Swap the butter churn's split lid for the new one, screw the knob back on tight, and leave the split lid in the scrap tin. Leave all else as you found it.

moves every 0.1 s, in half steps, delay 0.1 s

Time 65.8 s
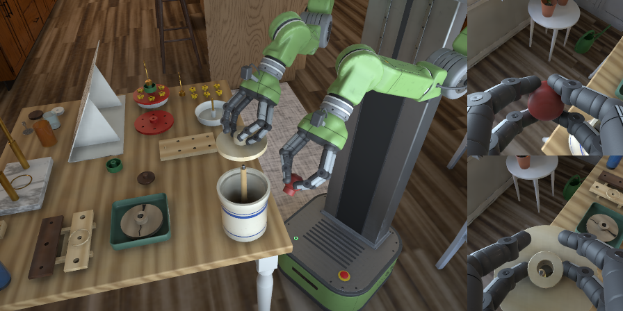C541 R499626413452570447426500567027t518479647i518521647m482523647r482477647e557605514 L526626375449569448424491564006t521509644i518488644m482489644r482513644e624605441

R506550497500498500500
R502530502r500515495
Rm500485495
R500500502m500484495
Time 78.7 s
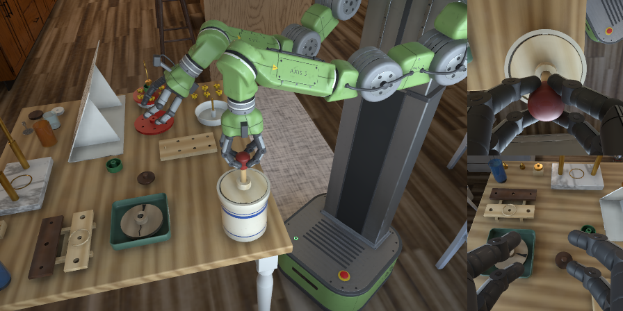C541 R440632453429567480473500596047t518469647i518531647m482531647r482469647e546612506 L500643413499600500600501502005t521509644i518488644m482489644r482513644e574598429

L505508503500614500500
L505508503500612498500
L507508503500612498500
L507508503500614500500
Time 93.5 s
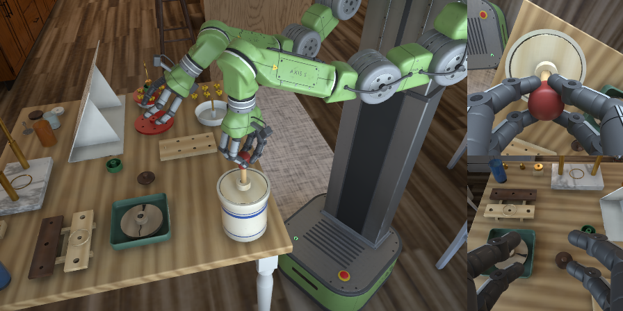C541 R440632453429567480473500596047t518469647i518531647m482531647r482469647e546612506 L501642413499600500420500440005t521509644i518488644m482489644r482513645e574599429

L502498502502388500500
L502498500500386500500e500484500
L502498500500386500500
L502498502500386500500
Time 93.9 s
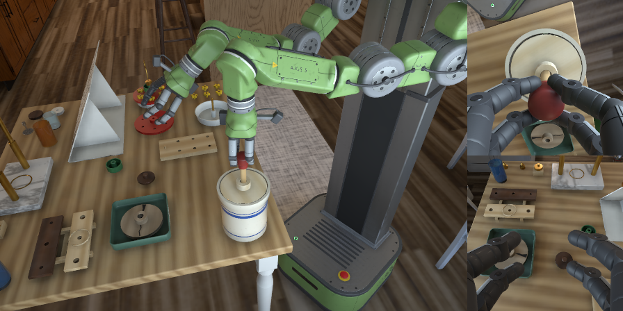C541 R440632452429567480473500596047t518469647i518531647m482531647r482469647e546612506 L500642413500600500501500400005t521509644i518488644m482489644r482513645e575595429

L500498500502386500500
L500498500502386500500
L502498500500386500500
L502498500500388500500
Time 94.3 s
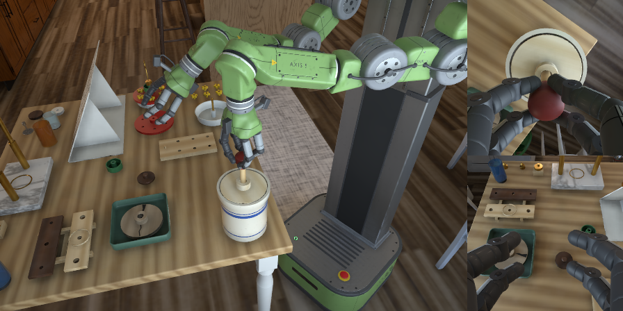C541 R440632453429567480473500596047t518469647i518531647m482531647r482469647e547612506 L500642413500600500575501433005t521509644i518488644m482489644r482513645e575590429

L502498500500388500500e498486498
L502496498500386500500e495496497
L502498498500386500500
Re498498498 L504498497502386500500e498500498
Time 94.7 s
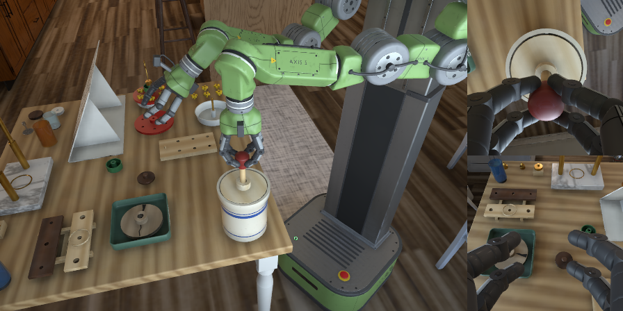C541 R440632453429567480473500596047t518469647i518531647m482531647r482469647e547612506 L500642412500600500600500510005t521509644i518488644m482489644r482513645e575587430

L504498499502386500500
Re498498498 L504498499500386500500e500504498
L504496499500386500500
L504498499500386500500
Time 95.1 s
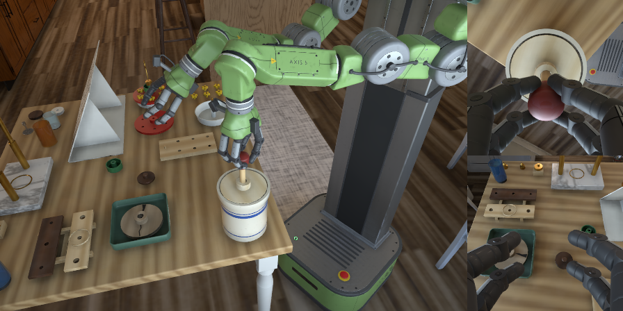C541 R440632453429567480473500596047t518469647i518531647m482531647r482469647e547612507 L500642412500600501560500580005t521509644i518488644m482489644r482513645e575587429

L504498499500386500500
L504498499500386500500
L504498499500394500500
L504508501500432500500
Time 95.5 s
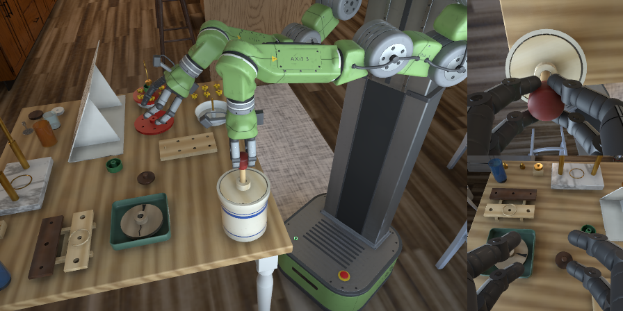C541 R440632453429567480473500596047t518469647i518531647m482531647r482469647e547612507 L500642412500600501491499600005t521509644i518488644m482489644r482513645e576583429

L506516501500482500500
L504512501500542500500
L504508501498590500500
L502508502500612500500
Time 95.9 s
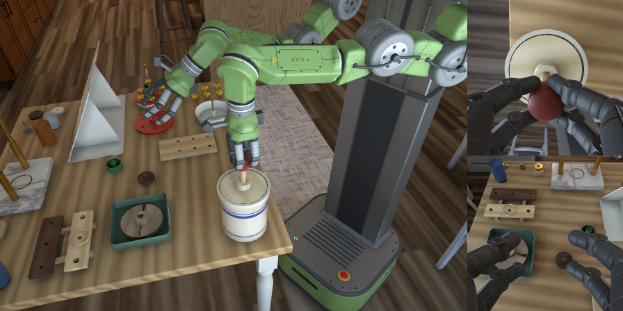C541 R440632453429567480473500596047t518469647i518531647m482531647r482469647e547612507 L500644412499600500482500598005t521509644i518488644m482489644r482513644e576582429

L502508502500616500500
L502508502500616500500
L503508504500618500500
L503508504500618500500
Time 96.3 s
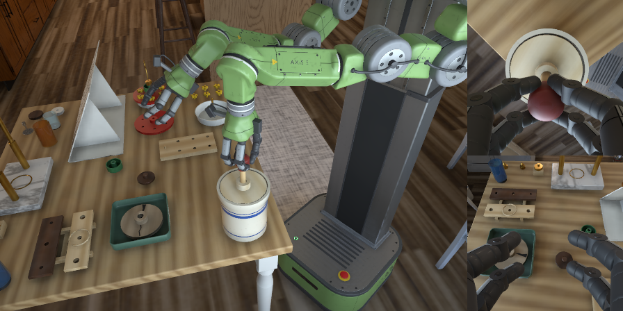C541 R440632452429567480473500596047t518469647i518531647m482531647r482469647e546612506 L500644412499600500560500580005t521509644i518488644m482489644r482513644e576586429

L505508503500616500500
L505508505500616500500
L505508505500618500500
L505508503500618500500
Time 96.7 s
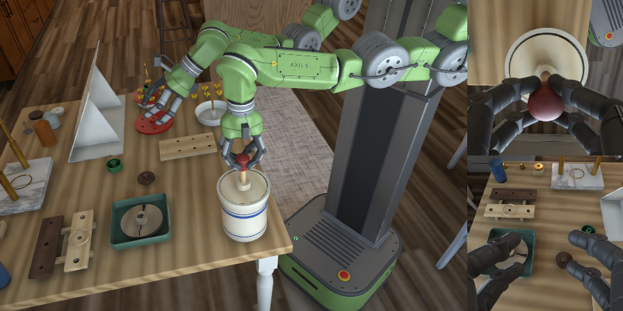C541 R440632452429567480473500596047t518469647i518531647m482531647r482469647e547612506 L500644412499600500598501520005t521509644i518488644m482489644r482513644e576589429

L505508503500616498500
L507508503500616498500
L507508503500616500500
L507508503500616500500
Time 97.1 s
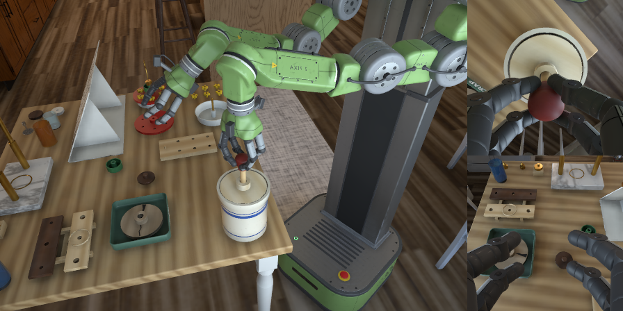C541 R440632453429567480473500596047t518469647i518531647m482531647r482469647e547612506 L500644413499600500574500433005t521509644i518488644m482489644r482513644e575593429

L507508503500618498500
L507508503500618498500
L506508501500616500500
L508508501500616500500
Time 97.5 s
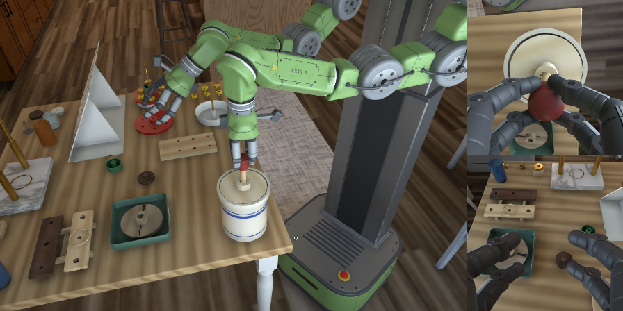C541 R440632453429567480473500596047t518469647i518531647m482531647r482469647e547612506 L500644413499600500510500401005t521509644i518488644m482489644r482513644e575596430

L508508499500618498500
L506508499500618498500
L506508499500616498500
L506508499500616500500
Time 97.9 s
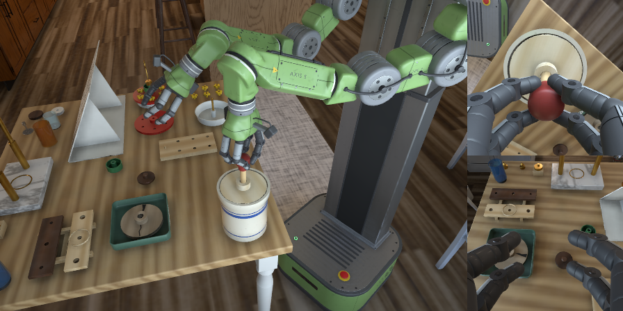C541 R440632453429567480473500596047t518469647i518531647m482531647r482469647e547612506 L501644413499600500433499426005t521509644i518488644m482489644r482513644e574600429

L506508499500616500500
L506508499500616500500
L506508499500610498500
L506508499500572498500
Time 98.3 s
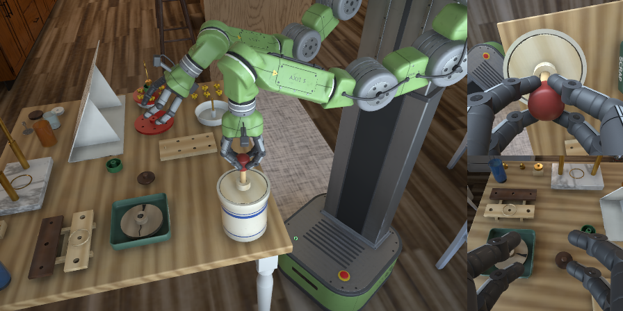C541 R440632453429567480473500596047t518469647i518531647m482531647r482469647e547612506 L501644412499600500400499508005t521509644i518488644m482489644r482513644e573604429

hold
hold
L506508499500502500500
hold
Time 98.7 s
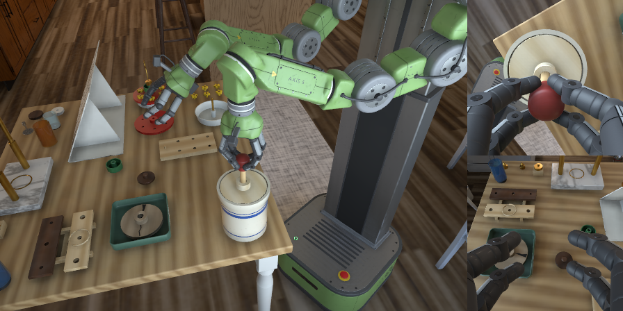C541 R440632453429567480473500596047t518469647i518531647m482531647r482469647e547612507 L500644412499600500404499529005t521509644i518488644m482489644r482513644e573605429

hold
L506498499t497486493i500524488m500523488r500475488
L506490499500494498500t497484492i500526487m500525487r500473486
L504488501500456500500
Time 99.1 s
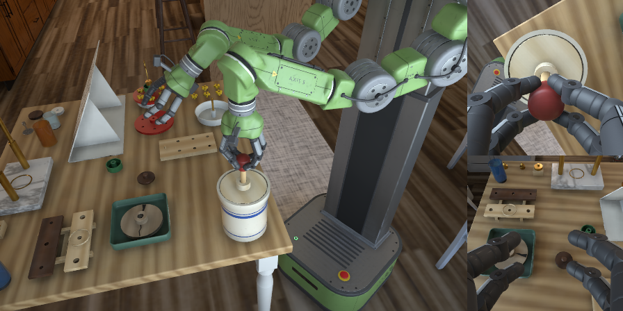C541 R440632453429567480473500596047t518469647i518531647m482531647r482469647e547612506 L501644412500600500404500529005t521509644i518488644m482489644r482513645e573605429

L502492502500414500500r500472486
L505496503500392500500i500526486m500525486
L505498503500388500500
L502498502500388500500
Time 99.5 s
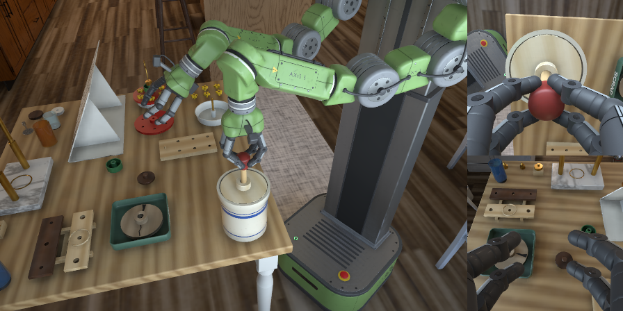C541 R440632453429567480473500596047t518469647i518531647m482531647r482469647e547612507 L501643412500600500405500468005t521509644i518489644m482489644r482513645e574601429

L502498502502388500500
L502498502502388500500
L502498502500388500500
L502498502500386500500
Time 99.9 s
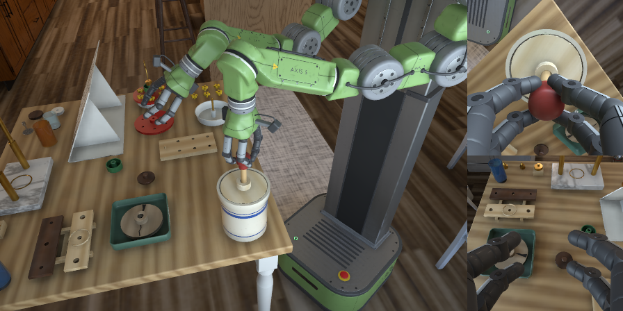C541 R440632452429567480473500596047t518469647i518531647m482531647r482469647e547612507 L501643413500600500459500409005t521509644i518489644m482489644r482513645e575596429

L500498502500386500500
L500498500502388500500e500482498
L500498500502388500500
L502498500500386500500
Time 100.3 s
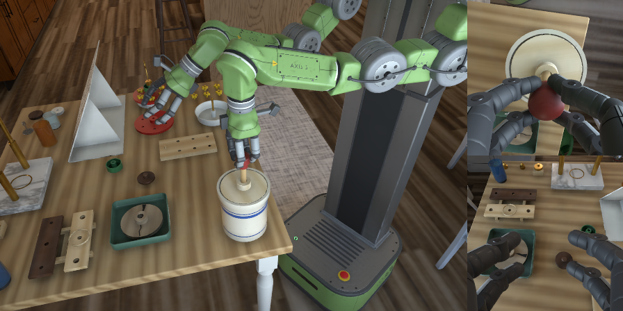C541 R440632453429567480473500596047t518469647i518531647m482531647r482469647e547611507 L500643413500600501539501408005t521509644i518489644m482489644r482513645e575592430

L502498500500386500500e498484500
Re496506499 L502498500500386500500
L502498498502388500500
L502498500502388500500e498486498
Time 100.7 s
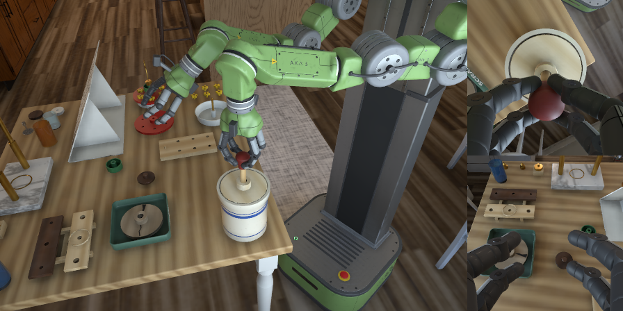C541 R440632453429567480473500596047t518469647i518531647m482531647r482469647e547612507 L500643413500600500594500467005t521509644i518489644m482489644r482513645e575588430

L502498498500388500500e498498500
L502498500500386500500e498502498
L504498499500386500500e500502500
L504496497500388500500e498498498
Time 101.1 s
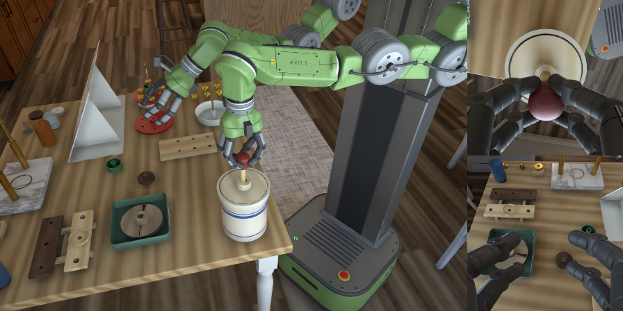C541 R440632453429567480473500596047t518469647i518531647m482531647r482469647e546612506 L500643412500600501588500547005t521509644i518489644m482489644r482513645e575587429

Re498498498 L504498497500386500500e498504498
L504498499500386500500
L504498499500388500500
L504498499500388500500
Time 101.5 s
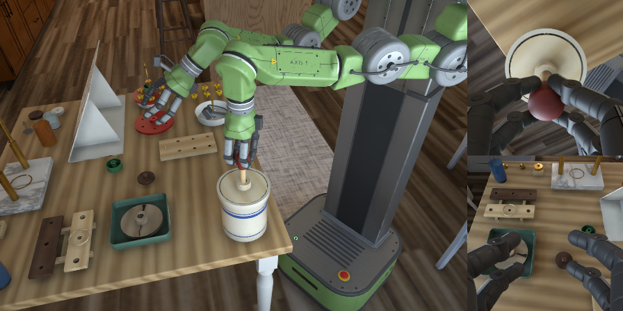C541 R440632453429567480473500596047t518469647i518531647m482531647r482469647e546612506 L500643412500600501535500594005t521509644i518489644m482489644r482513645e575587429

L504500501500394500500
L506508501500432500500
L506516501500474500500
L506520501
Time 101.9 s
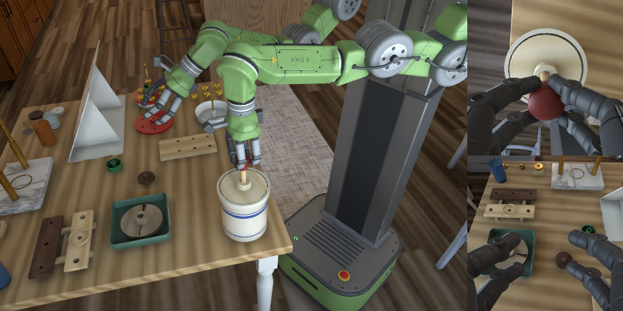C541 R440632453429567480473500596047t518469647i518531647m482531647r482469647e546612506 L501644412500600501465499594005t521509644i518489644m482489644r482513645e576583429

L508524501500508500500
L506526501500546500500
L504526501500588498500
L504526501500610498500
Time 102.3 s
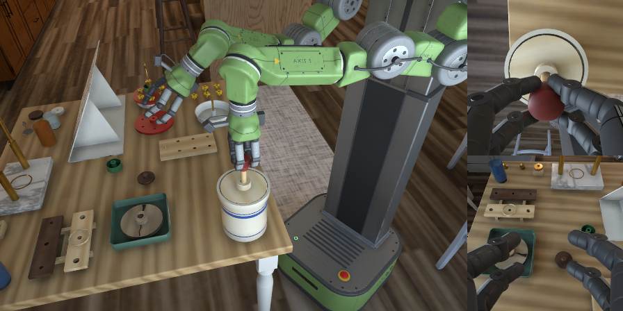C541 R441632453429567480473500596047t518469647i518531647m482531647r482469647e546612506 L501644412498600500485500599005t521509644i518489644m482489644r482513644e577584429

L505524503500616498500
L505524503500616498500
L505524503500616498500
L505524505500616498500
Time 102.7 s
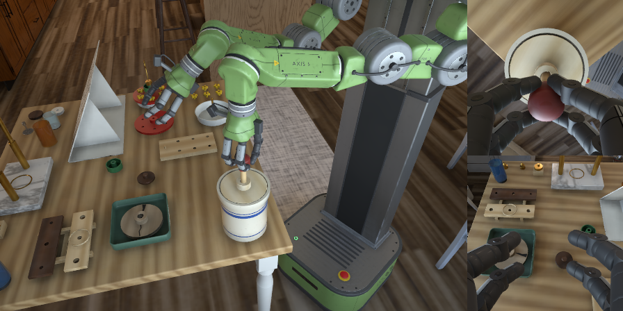C541 R440632453429567480473500596047t518469647i518531647m482531647r482469647e546612506 L500644412498600500553501585005t521509644i518489644m482489644r482513644e576587429

L505524505500616498500
L505524505500616498500
L507524505500614498500
L507524505500614498500
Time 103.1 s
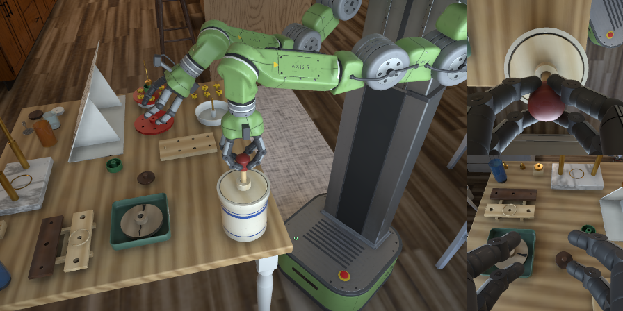C541 R440632453429567480473500596047t518469647i518531647m482531647r482469647e546612506 L500644412499600500600501508005t521509644i518489644m482489644r482513644e576591429

L507524505500616498500
L507524505500616498500
L509524505500616498500
L509524505500616498500
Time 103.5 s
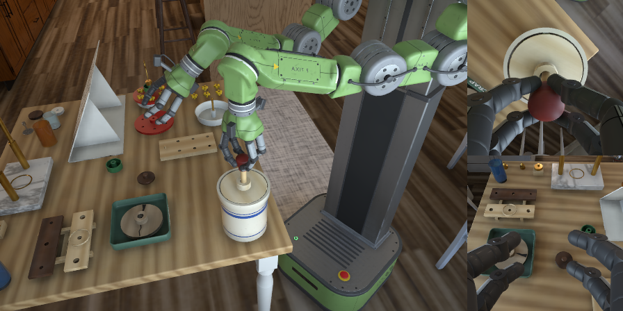C541 R440632453429567480473500596047t518469647i518531647m482531647r482469647e546612506 L500644413498600500574501433004t521509644i518489644m482489644r482513644e575594429

L509524505500616498500
L509524505500616498500
L511524502500616498500
L511524502500616498500
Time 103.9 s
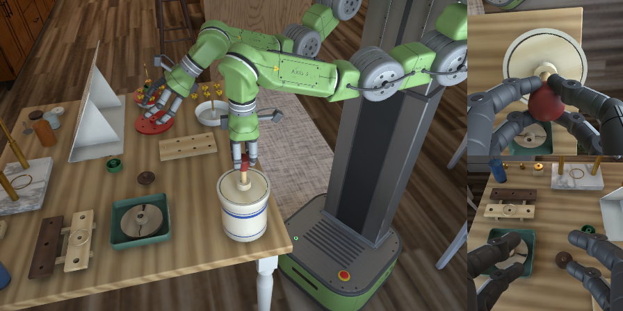C541 R440632453429567480473500596047t518469647i518531647m482531647r482469647e546612506 L501644413498600500511500401004t521509644i518489644m482489644r482513645e575598429

L511524502500616498500
L509524503500616498500
L508522499499614496500
L508522499501598496500
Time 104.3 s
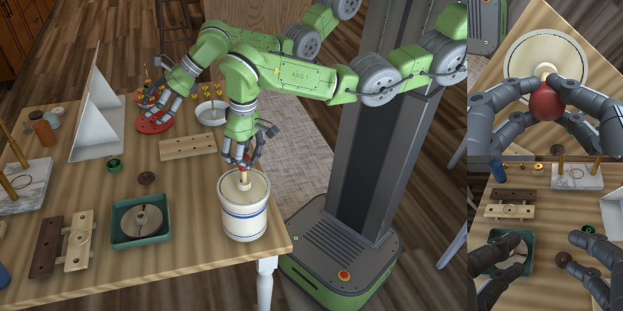C541 R440632453429567480473500596047t518469647i518531647m482531647r482469647e546612506 L501644413498600500435498424004t522508643i518488644m482491643r482513645e575601429

L506522499502578498500
L506522501502546500500
L506522501502520498500
Le498534500
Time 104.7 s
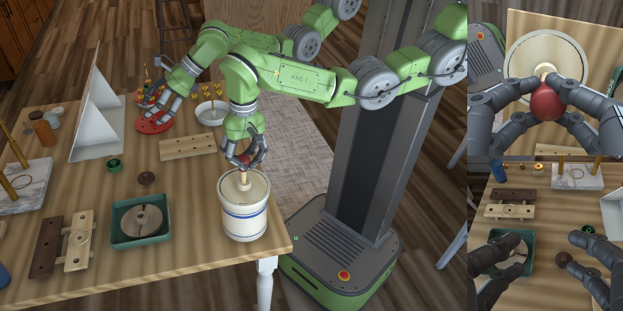C541 R440632453429567480473500596047t518469647i518531647m482531647r482469647e546612506 L501645413498600500405498468003t523507643i518488644m482494642r482513645e574603429

hold
hold
Le504522499
hold
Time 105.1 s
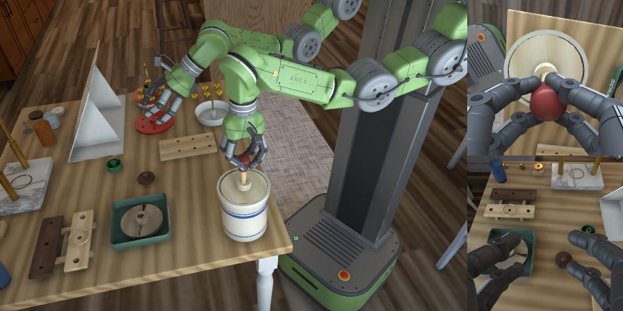C541 R440632453429567480473500596047t518469647i518531647m482531647r482469647e546612506 L501645413499600499405499468003t523507643i518488644m482494642r482513645e574605429

hold
L506516501t496487493i500526487m500519490r500473486
L506510501t496494497i500516493m500509495r500483492
L506504501t496511501i500495500m500489502r500503499
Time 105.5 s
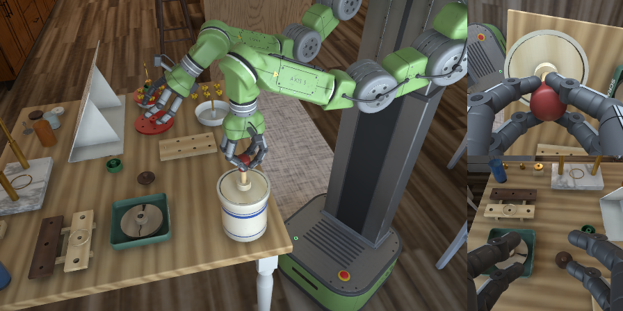C541 R440632453429567480473500596047t518469647i518531647m482531647r482469647e546612506 L501645413499600500405499468003t523507643i518488644m482494642r482513645e573605429

L506500501t497524503i500480503m500475504r500518502
L506498501t496527503i500477503m500472504r500521502
Lt497527503r500520501
Lt498509501i500491501m500491501r500509501
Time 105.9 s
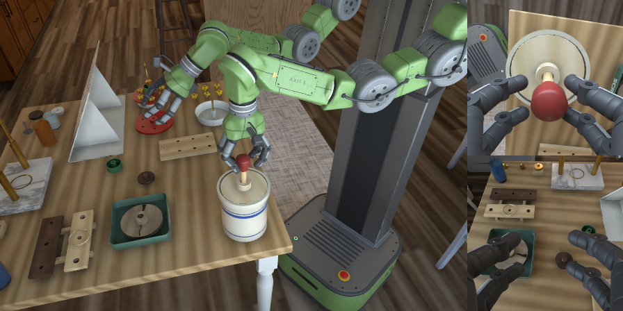C541 R440632452429567480473500596047t518469647i518531647m482531647r482469647e546612506 L501644413500600500405500469043t520530646i518471647m482471646r482529647e574605429

Lt499500500i500498500m500498500r500502500
Lr500498500
hold
L502486500500498500500
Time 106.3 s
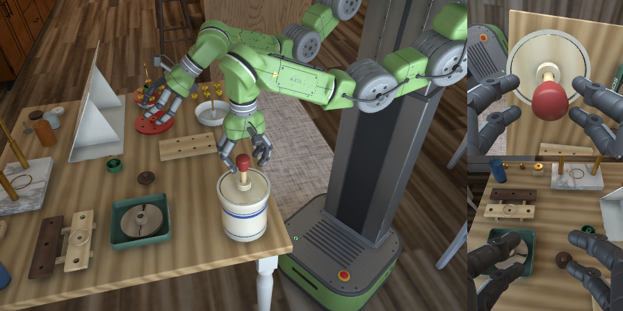C541 R440632453429567480473500596047t518469647i518531647m482531647r482469647e546612506 L502644413500600500405500470052t518534646i518466647m482466647r482534647e574605429

L502462500500494500500
L508440501499492504500
L521430502494488511500
L531440503491486520500
